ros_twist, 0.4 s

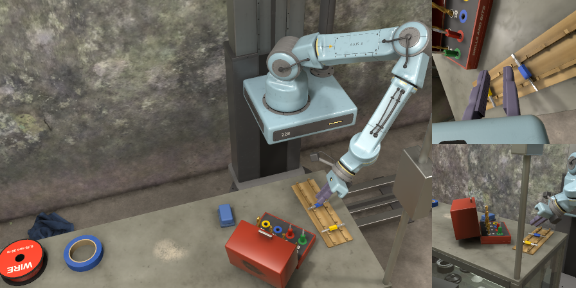R 463 -42 70, 10 -69 -72, -89 26 -37, 21. Camera 1367 -521 1250, -71 14 -69, 25 96 -7

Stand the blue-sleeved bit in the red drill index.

twist: {linear: {x: -0.040, y: 0.045, z: -0.040}, angular: {x: -0.17, y: 0.82, z: 0.86}}
gripper: {position: 0.021}
